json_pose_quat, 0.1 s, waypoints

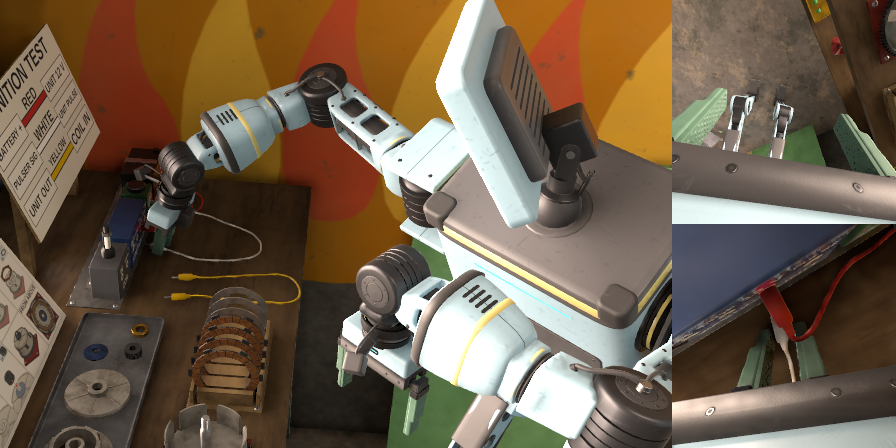R 275 -743 835, 10 -23 -97, -91 -42 0, 22. L 430 -39 1034, 0 0 -100, 0 -100 0, 110. Base. Camera 1122 471 1902, -62 -55 -56, -69 72 7
{"right": {"position": [0.275, -0.743, 0.835], "rotation": [0.070, 0.837, -0.533, 0.105], "gripper": 0.022}, "left": {"position": [0.430, -0.039, 1.034], "rotation": [0.000, 1.000, 0.001, 0.001], "gripper": 0.110}, "base": [0.000, 0.000, 0.000]}

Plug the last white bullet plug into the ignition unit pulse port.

{"right": {"position": [0.280, -0.744, 0.837], "rotation": [0.071, 0.840, -0.528, 0.106], "gripper": 0.000}, "left": {"position": [0.431, -0.039, 1.034], "rotation": [0.000, 1.000, 0.001, 0.000]}, "base": [0.000, 0.000, 0.001]}
